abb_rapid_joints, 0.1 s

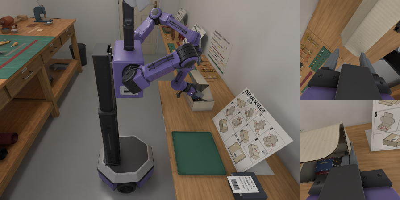R joints 127 8 36 123 -127 -75 163, 538 -74 135, 87 2 -49, 1 -100 -1, 6. L joints 139 29 49 101 -40 -77 14, 532 129 261, 23 -1 -97, -86 -48 -20, 66. Torso joints 739. Base. Camera 44 -1055 841, 11 79 -60, 99 -11 5
T_ROB_R: MoveAbsJ [126.7,8.5,35.7,122.9,-127.5,-75.2,162.8], vmax, fine, tool0;
T_ROB_R: g_MoveTo 6.2;
T_ROB_L: MoveAbsJ [138.7,29.5,49.0,101.3,-39.7,-76.8,14.4], vmax, fine, tool0;
T_ROB_L: g_MoveTo 66.2;
Set_torso [738.7];
Set_base [0.0,0.0,0.0];

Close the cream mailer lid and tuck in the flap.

T_ROB_R: MoveAbsJ [126.6,8.5,35.6,122.8,-127.5,-75.0,162.7], vmax, fine, tool0;
T_ROB_R: g_MoveTo 0.0;
T_ROB_L: MoveAbsJ [132.3,23.3,54.1,90.5,-32.1,-85.4,3.2], vmax, fine, tool0;
